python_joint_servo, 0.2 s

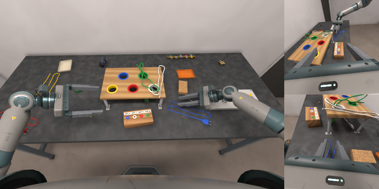R joints 25 55 -46 94 -71 49 -74, 551 -241 72, 19 79 -59, 97 -23 0, 39. L joints -5 41 6 127 -84 69 -47, 451 206 246, 28 -87 -41, -95 -31 0, 128. Torso joints 829. Base. Head 0 54. Camera 126 0 744, 58 0 -82, 0 -100 0
right.servo_j([0.434, 0.961, -0.809, 1.643, -1.233, 0.854, -1.283])
right.gripper.move(0.039)
left.servo_j([-0.080, 0.724, 0.102, 2.219, -1.470, 1.211, -0.822])
left.gripper.move(0.128)
torso.move(0.829)
base.move(0.000, 0.000, 0.000)
head.move(0.000, 0.950)

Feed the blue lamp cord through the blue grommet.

right.servo_j([0.434, 0.918, -0.828, 1.613, -1.258, 0.843, -1.293])
right.gripper.move(0.027)
head.move(0.000, 0.948)
